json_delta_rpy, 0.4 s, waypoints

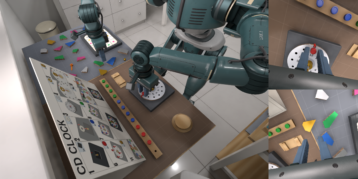R 464 -194 855, -1 0 -100, -34 -94 1, 25. L 458 69 813, 0 0 -100, 0 -100 0, 21. Base. Camera 719 321 1332, -38 -45 -81, -71 70 -6

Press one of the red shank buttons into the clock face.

{"left": {"position": {"x": -0.2, "y": -0.1, "z": 2.9}, "rotation": {"roll": 0.3, "pitch": -0.6, "yaw": 0.0}, "grip": 0.06}}
